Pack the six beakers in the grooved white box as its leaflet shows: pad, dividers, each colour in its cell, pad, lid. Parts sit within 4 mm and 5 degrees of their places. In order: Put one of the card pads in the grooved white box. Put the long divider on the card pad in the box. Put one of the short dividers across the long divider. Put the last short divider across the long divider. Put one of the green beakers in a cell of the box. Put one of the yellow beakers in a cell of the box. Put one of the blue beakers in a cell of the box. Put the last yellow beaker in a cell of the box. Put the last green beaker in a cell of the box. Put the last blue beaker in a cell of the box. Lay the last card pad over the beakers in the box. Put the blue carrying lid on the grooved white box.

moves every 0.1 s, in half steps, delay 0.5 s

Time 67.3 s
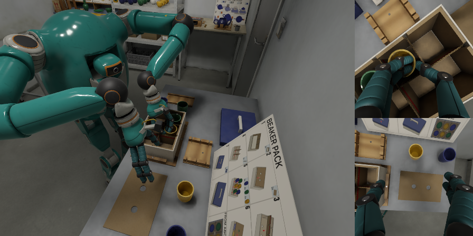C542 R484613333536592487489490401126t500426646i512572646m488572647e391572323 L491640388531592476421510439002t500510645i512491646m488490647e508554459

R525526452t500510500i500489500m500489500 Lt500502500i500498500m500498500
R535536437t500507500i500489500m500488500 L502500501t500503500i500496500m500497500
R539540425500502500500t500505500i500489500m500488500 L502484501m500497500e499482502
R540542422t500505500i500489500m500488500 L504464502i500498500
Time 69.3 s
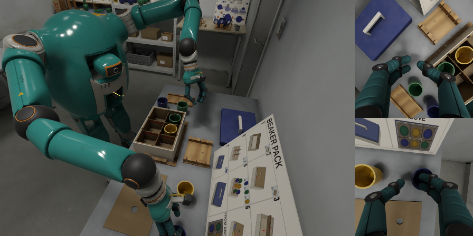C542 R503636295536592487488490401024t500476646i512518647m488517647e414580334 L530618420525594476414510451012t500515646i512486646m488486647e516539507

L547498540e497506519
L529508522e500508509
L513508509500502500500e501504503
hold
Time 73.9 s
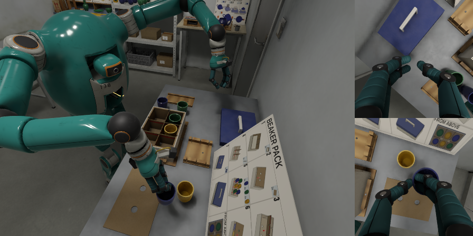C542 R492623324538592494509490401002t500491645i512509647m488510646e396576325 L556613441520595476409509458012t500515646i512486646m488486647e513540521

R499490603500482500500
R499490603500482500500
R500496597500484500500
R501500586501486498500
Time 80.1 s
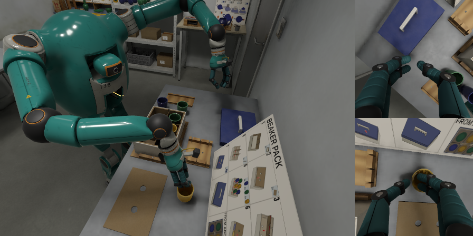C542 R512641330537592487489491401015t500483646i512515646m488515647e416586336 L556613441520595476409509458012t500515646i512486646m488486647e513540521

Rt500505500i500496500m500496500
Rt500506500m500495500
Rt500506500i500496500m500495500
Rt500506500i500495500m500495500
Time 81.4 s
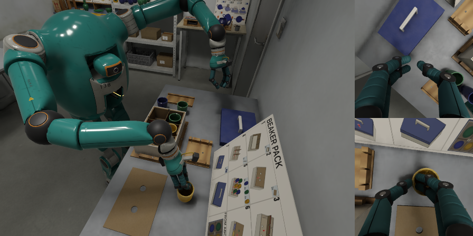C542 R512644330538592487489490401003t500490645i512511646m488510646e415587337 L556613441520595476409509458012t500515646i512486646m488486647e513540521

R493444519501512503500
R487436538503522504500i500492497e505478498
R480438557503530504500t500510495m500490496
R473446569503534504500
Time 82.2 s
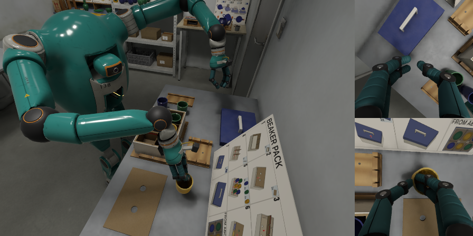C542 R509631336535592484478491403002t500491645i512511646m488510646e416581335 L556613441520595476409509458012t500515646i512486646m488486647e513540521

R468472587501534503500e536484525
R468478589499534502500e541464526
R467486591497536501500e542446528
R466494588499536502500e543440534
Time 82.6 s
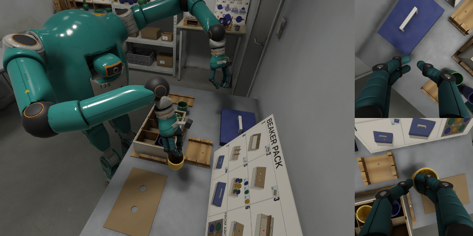C542 R503621352528593477454492412002t500491645i512511646m488510646e420578337 L556613441520595476409509458012t500515646i512486646m488486647e513540521

R467500591498534499500e544442541
R466510588498534499500e544446550
R469512583498534499500e541450555
R470514575498530499500e539458556
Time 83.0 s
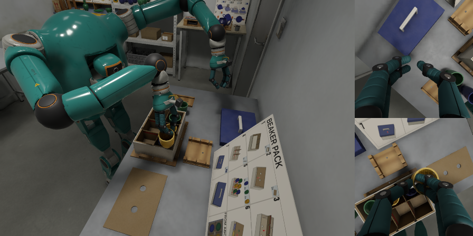C542 R495616371520593471433491427002t500491645i512511646m488510646e428571343 L556613441520595476409509458012t500515646i512486646m488486647e513540521

R479520554498522499500t500509496i500491496e531470545
R489520530498516499500e520478531
R496512512e508488515
R498504504
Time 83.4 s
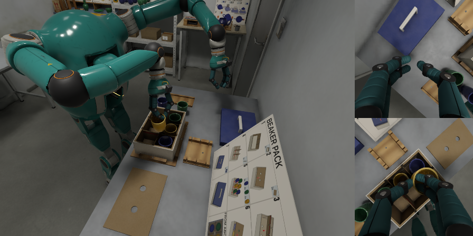C542 R488617390512593465416491447002t500491645i512511646m488510646e437559353 L556613441520595476409509458012t500515646i512486646m488486647e513540521

hold
hold
hold
hold
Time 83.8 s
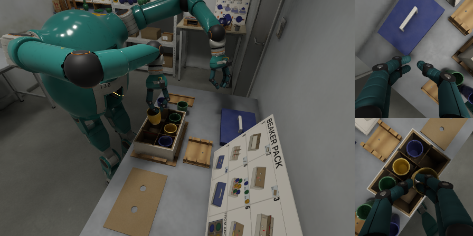C542 R484621400507592461409490461002t500491645i512511646m488510646e442555360 L556613441520595476409509458012t500515646i512486646m488486647e513540521

hold
R499518497
R497538496502500501500
R497558496
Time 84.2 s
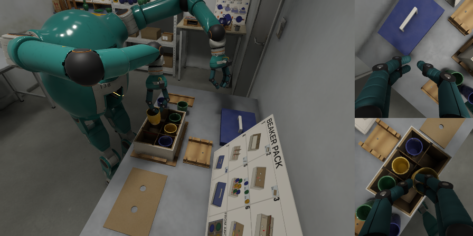C542 R483621400507592462409491460002t500491645i512510646m488510646e442555360 L556613441520595476409509458012t500515646i512486646m488486647e513540521

R498566499
R499562502
R499550502
R500536500
R500522500
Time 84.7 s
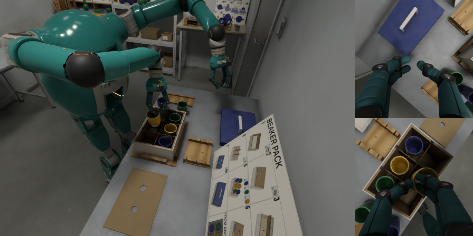C542 R483627400507592462409490460002t500491645i512510646m488510646e442559360 L556613441520595476409509458012t500515646i512486646m488486647e513540521

R500510500
R500504500
hold
hold
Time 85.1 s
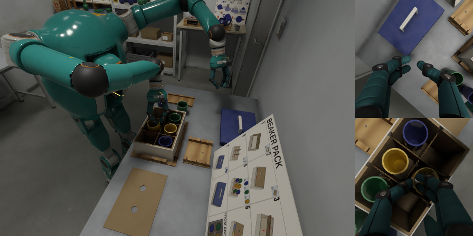C542 R483639400507592462409490461002t500491645i512510646m488510646e442566361 L556613441520595476409509458012t500515646i512486646m488486647e513540521

Rt500507497i500494498m500492497
Rt500503499i500498499m500497499
Rt500499500i500501500m500501500
Rt500498500i500502500m500502500
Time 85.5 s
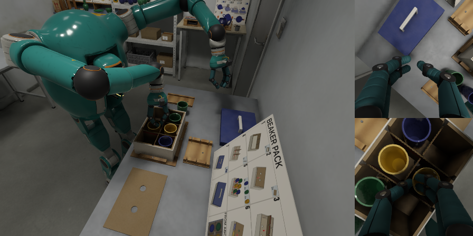C542 R483641400507592462409490461002t500491645i512510646m488510646e442567361 L556613441520595476409509458012t500515646i512486646m488486647e513540521

Rt500497500i500503500m500503500
hold
R500500500t500498500i500502500m500502500
R500500500t500498500i500499500
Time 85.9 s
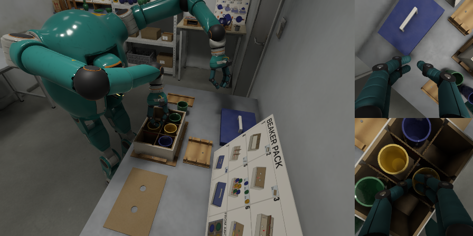C542 R483641400507592462409490460004t500490645i512510646m488510647e442567361 L556613441520595476409509458012t500515646i512486646m488486647e513540521

Rt500498500
Rt500498500
R500496500t500497501
R500480500
R502460505500498500500
R507450530502488501500
R515450562502476501500i500501501
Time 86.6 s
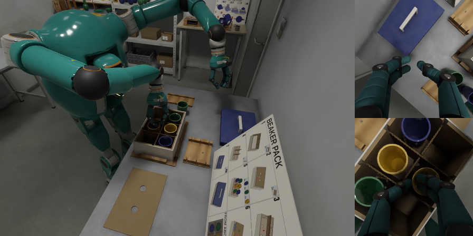C542 R483641400507592462409490460008t500488644i512512646m488513647e442567361 L556613441520595476409509458012t500515646i512486646m488486647e513540521

R523462586502468501500i500502501
R533478598502464501500
R544494597500464500500
R556504592500464500500i500501500m500501500
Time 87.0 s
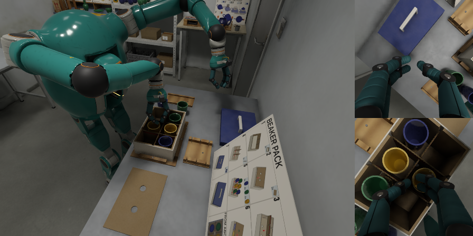C542 R484634402508593463410491457011t500485645i512512646m488514647e443562361 L556613441520595476409509458012t500515646i512486646m488486647e513540521

R567512584500464500500
R572516578501464498500
R571520572499464497500
R566522563497468496500
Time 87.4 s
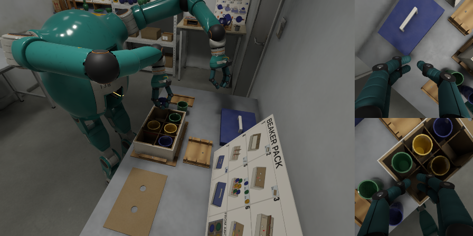C542 R491629422516593467424490435011t500485645i512513646m488514647e449560376 L556613441520595476409509458012t500515646i512486646m488486647e513540521

R547526544499476497500
R527526525499484497500
R513516509499492497500
R504504502501496498500
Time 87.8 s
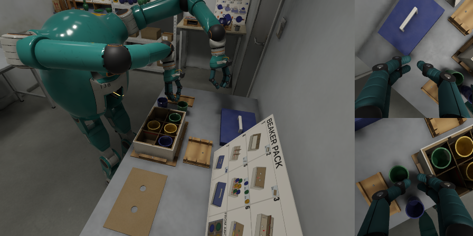C542 R506632440524593472444490418012t500485645i512514646m488514647e453563394 L556613441520595476410509458012t500515646i512486646m488486647e513540521

R501500498
hold
hold
hold
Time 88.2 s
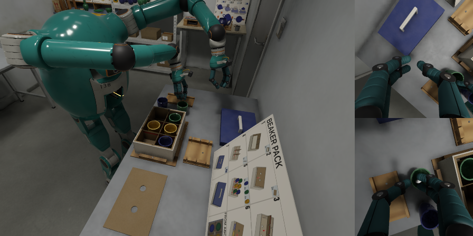C542 R514636447529592474455489411012t500485645i512514646m488514647e454566403 L556613441520595476409509458012t500515646i512486646m488486647e513540521

R503518499t500498500i500502500m500501500
R504536497503500499500
R503538499
R502530501
R499518502
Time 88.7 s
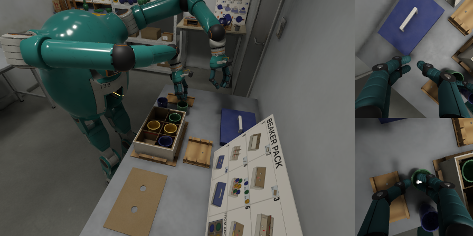C542 R514636447530592475456490411012t500485645i512514646m488514647e454566403 L556613441520595476409509458012t500515646i512486646m488486647e513540521

hold
hold
hold
Rt500505500i500495500m500495500
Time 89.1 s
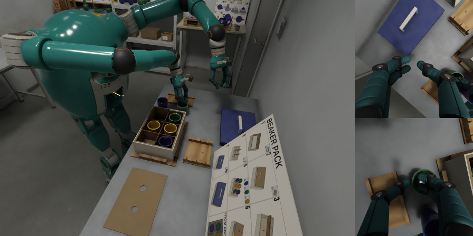C542 R514644446530592476456491411015t500483645i512516647m488515647e453570403 L556613441520595476409509458012t500515646i512486646m488486647e513540521

hold
Rt500505500i500495500m500495500
Rt500505500i500495500m500495500
Rt500505500i500495500m500495500
Rt500501499i500499499m500499499
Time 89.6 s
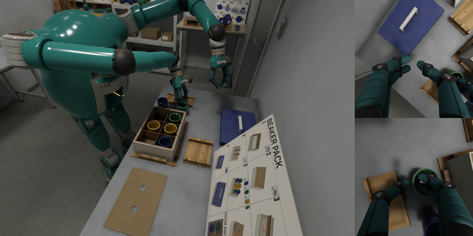C542 R514644446530592476456491411014t500484646i512515647m488514647e453571403 L556613441520595476409509458012t500515646i512486646m488486647e513540521

Rt500505497i500496498m500496498
Rt500510495i500493496m500493496
Rt500512494i500491496m500491496
Rt500511495
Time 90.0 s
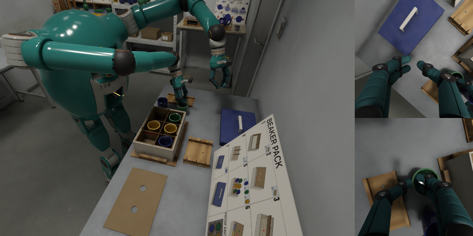C542 R514644446530592476456491411004t500489646i512510647m488510647e453571403 L556613441520595476409509458012t500515646i512486646m488486647e513540521

hold
hold
R500490500
R500474500
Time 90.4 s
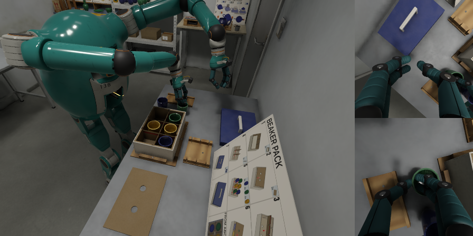C542 R514644446530592476456491411002t500490645i512510646m488509646e453571403 L556613441520595476409509458012t500515646i512486646m488486647e513540521

R500450496500504500500
R496428491499512502500
R489416478501518503500
R480416460502522501500
R471428442502524501500
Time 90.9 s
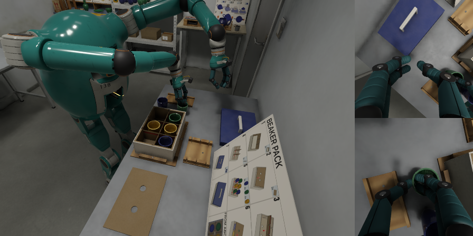C542 R514643446530592476456491411002t500490645i512510646m488509646e453569403 L556613441520595476409509458012t500515646i512486646m488486647e513540521

R462442429501524503500
R458460420501522503500
R455476416499522502500
R453488413499524502500
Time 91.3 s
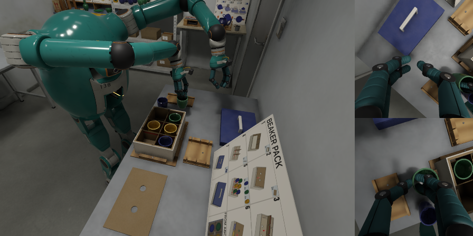C542 R512627443527593474447491415002t500491645i512510646m488509646e454559397 L556613441520595476409509458012t500515646i512486646m488486647e513540521

R454496411499524502500
R454502411499524502500
R453506413499524502500
R453508413497524501500
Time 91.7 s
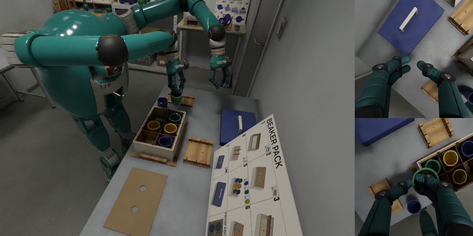C542 R504616427522593471434492426002t500491645i512510646m488509646e450553380 L556613441520595476409509458012t500515646i512486646m488486647e513540521

R453510413497524501500
R455510416497522501500
R458512420497520501500
R467514438497518501500
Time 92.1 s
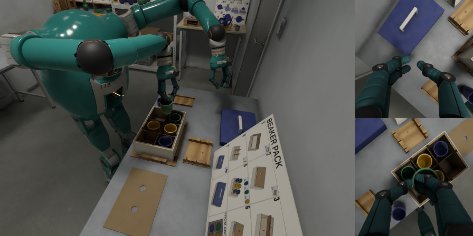C542 R493615408516593467421492439002t500491645i512510646m488509646e443552363 L556613441520595476409509458012t500515646i512486646m488486647e513540521

R479520462497512501500
R490516481497506501500
R497508494
R501500498500502500500
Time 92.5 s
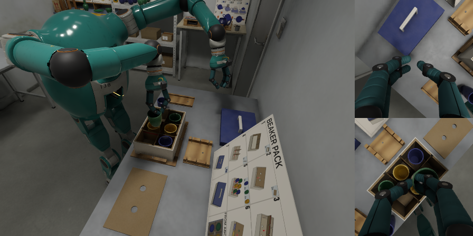C542 R483618389510593464412491453002t500491645i512510646m488509646e433552349 L556613441520595476409509458012t500515646i512486646m488486647e513540521

R500500500
hold
hold
hold
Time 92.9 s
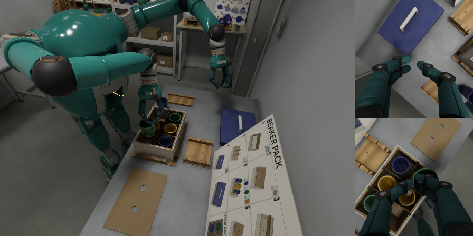C542 R478621381507592462409490460002t500491645i512510646m488509646e430554346 L556613441520595476409509458012t500515646i512486646m488486647e513540521

hold
R500518500502498501500
R500538500
R498558499
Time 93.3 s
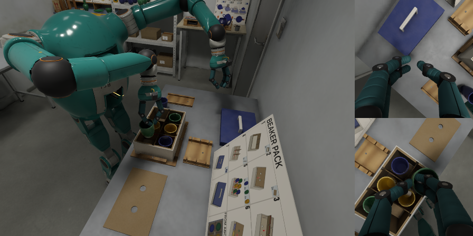C542 R478621381507592462408490461002t500491645i512510646m488509646e430554346 L556613441520595476409509458012t500515646i512486646m488486647e513540521

R498566499
R499562502
R499548502
R500534500
R500522500
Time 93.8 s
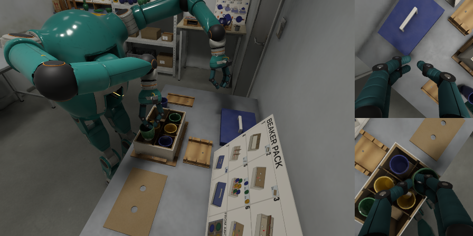C542 R478629381506592462409490460002t500491645i512510646m488509646e431558345 L556613441520595476409509458012t500515646i512486646m488486647e513540521

R500510500
hold
hold
R500502500
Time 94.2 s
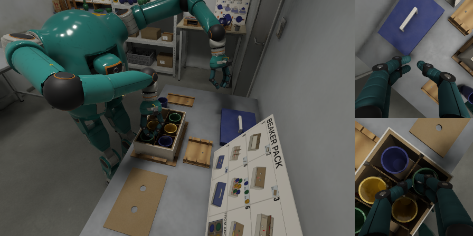C542 R478640381506592462409490460002t500491645i512510646m488509646e432565346 L556613441520595476409509458012t500515646i512486646m488486647e513540521

Rt500508497i500494498m500493497
Rt500503499i500498499m500498499
Rt500499500i500501500m500501500
Rt500498500i500502500m500502500
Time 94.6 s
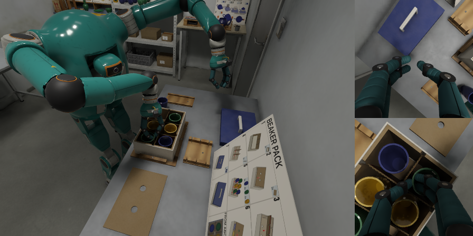C542 R478641381506592462409490460002t500490645i512509646m488509646e432566346 L556613441520595476409509458012t500515646i512486646m488486647e513540521

Rt500497500i500503500m500503500
hold
Rt500497500
R500500500
Rt500497501
Rt500497501
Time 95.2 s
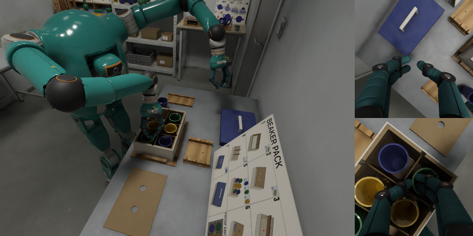C542 R478641381506592462409490460005t500489645i512511646m488511647e432566346 L556613441520595476409509458012t500515646i512486646m488486647e513540521

R500496500t500497501
R500480500t500496501
R501462503503502499500
R502454526513508497500m500501500
R503456551521516498500t500501500
R504468572527520496500t500501500i500501500
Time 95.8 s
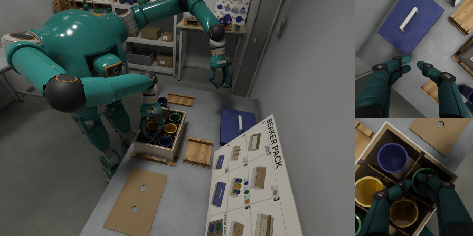C542 R478641381506592462409490460009t500488644i512513646m488513647e432566346 L556613441520595476409509458012t500515646i512486646m488486647e513540521

R503484582529522497500
R502492587530522499500
R505492586530524499500
R507494587530524502500
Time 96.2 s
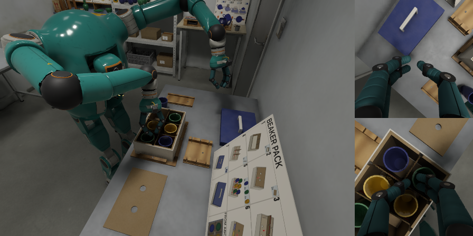C542 R478633385506595468407494464012t500484645i512513646m488513647e431562346 L556613441520595476409509458012t500515646i512486646m488486647e513540521

R510498586529522504500
R513502583529522504500t500499500
R518504583529524504500
R522510583529524506500
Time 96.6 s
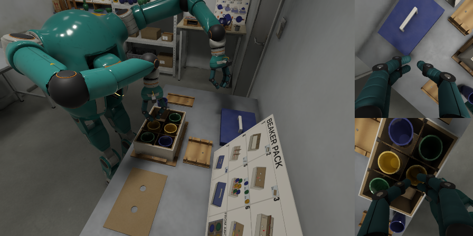C542 R479630404504599488402502479012t500485645i512514646m488514647e435566350 L556613441520595476409509458012t500515646i512486646m488486647e513540521

R526514581529522506500
R528518577528522508500
R529522571528520508500
R523526552521516507500
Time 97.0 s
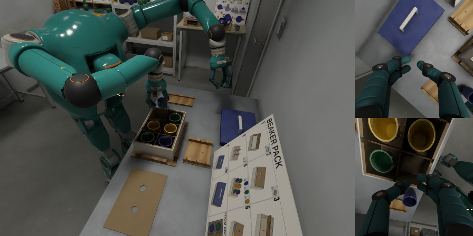C542 R482629423501600509400502497012t500485645i512514646m488514647e439572357 L556613441520595476409509458012t500515646i512486646m488486647e513540521

R513524531515512506500
R504514513508506502500
hold
hold
